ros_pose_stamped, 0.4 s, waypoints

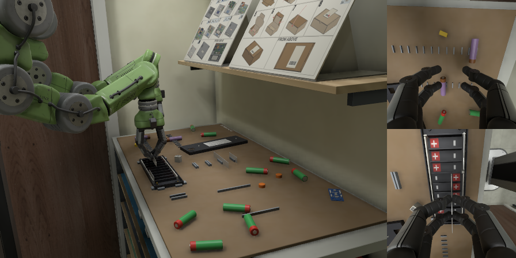R 386 50 917, 0 0 -100, -100 1 0, 0, tips 18 -5 146, 18 7 146, -18 7 146, -18 -5 145. L 464 345 945, 0 0 -100, 0 100 0, 40, tips 18 28 147, 18 -27 147, -18 -27 147, -18 28 147. Base. Camera 184 -1042 1279, 29 92 -25, 95 -32 -5
right_pose: {position: {x: 0.3864, y: 0.0499, z: 0.9172}, orientation: {x: -0.705, y: 0.710, z: -0.001, w: 0.002}}
right_gripper: {position: 0.0000}
right_thumb: {thumb_x: 0.0184, thumb_y: -0.0049, thumb_z: 0.1463}
right_index: {index_x: 0.0184, index_y: 0.0069, index_z: 0.1464}
right_middle: {middle_x: -0.0184, middle_y: 0.0066, middle_z: 0.1457}
right_ring: {ring_x: -0.0184, ring_y: -0.0055, ring_z: 0.1455}
left_pose: {position: {x: 0.4636, y: 0.3445, z: 0.9452}, orientation: {x: 0.001, y: 1.000, z: 0.001, w: 0.001}}
left_gripper: {position: 0.0396}
left_thumb: {thumb_x: 0.0184, thumb_y: 0.0281, thumb_z: 0.1468}
left_index: {index_x: 0.0184, index_y: -0.0274, index_z: 0.1467}
left_middle: {middle_x: -0.0184, middle_y: -0.0274, middle_z: 0.1467}
left_ring: {ring_x: -0.0184, ring_y: 0.0280, ring_z: 0.1465}
base: {forward: 0.0000, left: 0.0000, turn_left: 0.000}

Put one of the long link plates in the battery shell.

right_pose: {position: {x: 0.3683, y: 0.0517, z: 0.9084}, orientation: {x: -0.705, y: 0.710, z: 0.002, w: -0.001}}
right_thumb: {thumb_x: 0.0184, thumb_y: 0.0085, thumb_z: 0.1392}
right_index: {index_x: 0.0184, index_y: -0.0139, index_z: 0.1356}
right_middle: {middle_x: -0.0184, middle_y: -0.0116, middle_z: 0.1363}
right_ring: {ring_x: -0.0184, ring_y: 0.0107, ring_z: 0.1366}
left_pose: {position: {x: 0.4640, y: 0.3447, z: 0.9451}, orientation: {x: 0.001, y: 1.000, z: 0.001, w: 0.001}}
left_gripper: {position: 0.0404}
left_thumb: {thumb_x: 0.0184, thumb_y: 0.0283, thumb_z: 0.1468}
left_index: {index_x: 0.0184, index_y: -0.0284, index_z: 0.1466}
left_middle: {middle_x: -0.0184, middle_y: -0.0284, middle_z: 0.1466}
left_ring: {ring_x: -0.0184, ring_y: 0.0284, ring_z: 0.1466}
base: {forward: -0.0001, left: 0.0000, turn_left: 0.000}
